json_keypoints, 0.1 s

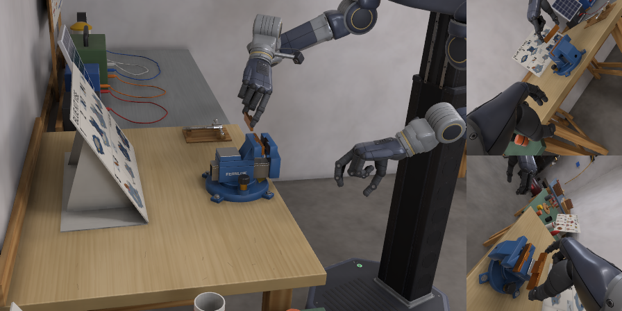R 572 -30 184, 35 -9 -93, 37 93 5, 59, tips 15 -4 125, 15 96 125, 6 45 63, -10 43 56, -22 42 51. L 471 261 101, 33 -7 -94, -71 63 -30, 48, tips 15 -16 124, 23 -79 125, 6 -78 125, -10 -41 66, -22 -39 59. Base. Camera 1317 1082 692, -48 -77 -42, -85 52 4
{"right": {"points": [530.4, -19.1, 296.1, 557.2, -66.8, 182.1, 586.7, 6.6, 185.9], "thumb": [15.2, -4.1, 124.8], "index": [15.2, 95.7, 125.5], "middle": [6.3, 44.6, 62.6], "ring": [-10.1, 43.3, 55.7], "little": [-21.9, 42.0, 50.8]}, "left": {"points": [431.4, 269.3, 214.1, 447.0, 282.7, 91.1, 495.5, 239.6, 111.3], "thumb": [15.2, -15.6, 124.4], "index": [23.5, -78.6, 125.3], "middle": [6.1, -78.5, 125.4], "ring": [-10.1, -40.6, 66.0], "little": [-21.8, -39.0, 59.2]}, "base": [0.0, 0.0, 0.000]}

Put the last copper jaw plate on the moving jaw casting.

{"right": {"points": [517.1, 1.8, 292.3, 548.6, -36.9, 178.6, 570.2, 23.0, 182.1], "thumb": [14.6, 10.8, 126.4], "index": [15.2, 81.5, 127.4], "middle": [6.4, 44.7, 62.6], "ring": [-10.2, 43.6, 55.5], "little": [-21.3, 41.1, 51.4]}, "left": {"points": [431.4, 269.2, 214.1, 447.0, 282.7, 91.1, 495.5, 239.5, 111.3], "thumb": [15.3, -15.3, 124.4], "index": [23.6, -78.9, 125.4], "middle": [5.9, -79.0, 125.5], "little": [-21.5, -39.0, 59.3]}, "base": [0.0, 0.1, 0.001]}
